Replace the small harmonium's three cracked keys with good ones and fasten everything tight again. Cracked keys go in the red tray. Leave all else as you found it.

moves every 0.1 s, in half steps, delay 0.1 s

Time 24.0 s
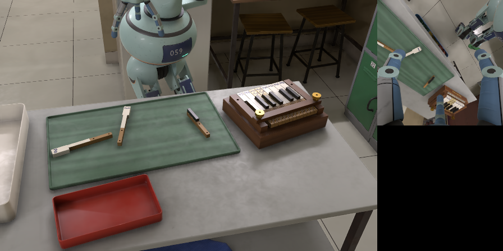C540 R464648544500600500582500557142t500418647i571541647m429541647e488548619

hold
B500499503
B500496510
B500493520
B501489530
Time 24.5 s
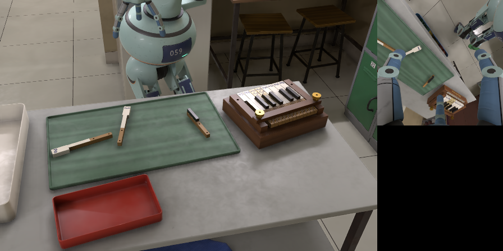C540 R466648542500600500580500559142t500418647i571541647m429541647e487548618

B501485540
B502482549
B502479557
B502477563
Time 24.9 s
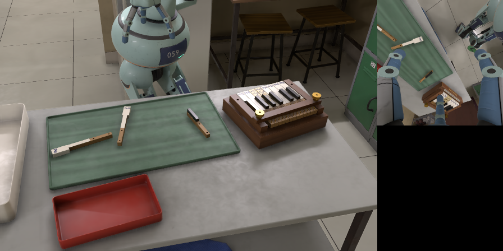C540 R473648536500600500573500569142t500418647i571541647m429541647e485548615

B503476568
B503474573
B503472577
B503472579
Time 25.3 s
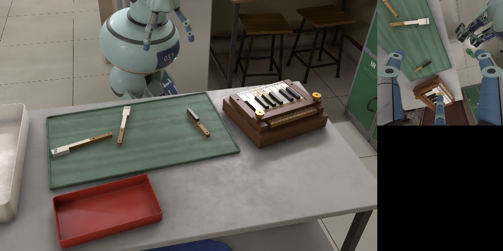C540 R487648528500600500556500583142t500418647i571541647m429541647e483548607

B504472578
B503472576
B503473575
B503474572
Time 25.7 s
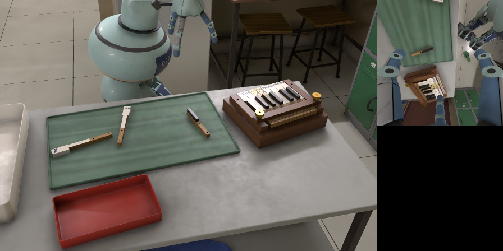C540 R505648522500600500535500594142t500418647i571541647m429541647e481548598

B503476568
B502478562
B502481553
B501483546
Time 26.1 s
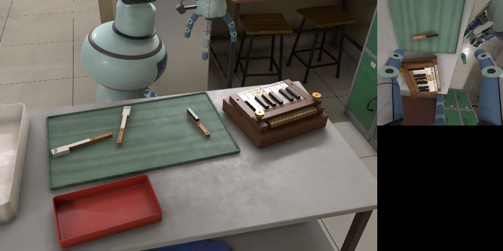C540 R520648520500600500515500599142t500418647i571541647m429541647e482548590

B501487537
B501490527
B501494517
B500498507
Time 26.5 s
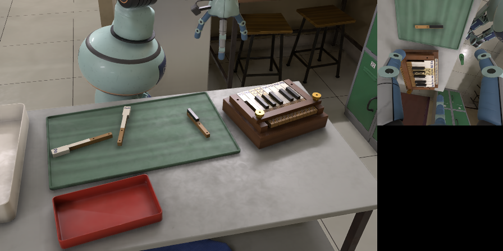C540 R528648521500600500505500600142t500418647i571541647m429541647e483548586

hold
hold
hold
hold
